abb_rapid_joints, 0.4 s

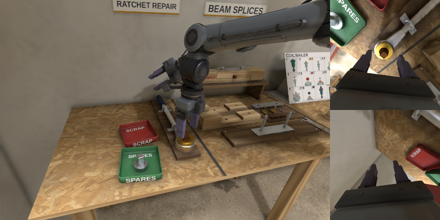R joints 58 37 -66 86 -27 -54 37, 726 -202 181, 82 -6 -57, -44 57 -69, 46. L joints 88 -5 -111 45 -73 13 -76, 594 15 98, 0 0 -100, -62 -78 0, 72. Torso joints 435. Base. Camera 667 516 443, 1 -88 -48, -100 -3 4
T_ROB_R: MoveAbsJ [58.2,36.7,-66.4,86.4,-26.7,-53.6,36.7], vmax, fine, tool0;
T_ROB_R: g_MoveTo 46.4;
T_ROB_L: MoveAbsJ [87.8,-4.8,-110.9,44.9,-73.5,13.0,-76.5], vmax, fine, tool0;
T_ROB_L: g_MoveTo 72.0;
Set_torso [435.2];
Set_base [0.0,0.0,0.0];

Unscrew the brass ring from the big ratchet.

T_ROB_R: MoveAbsJ [72.0,38.1,-85.4,85.9,-30.7,-48.4,2.9], vmax, fine, tool0;
T_ROB_L: MoveAbsJ [84.3,-6.7,-113.3,40.1,-70.5,13.5,-78.2], vmax, fine, tool0;
Set_base [0.1,-0.1,0.0];
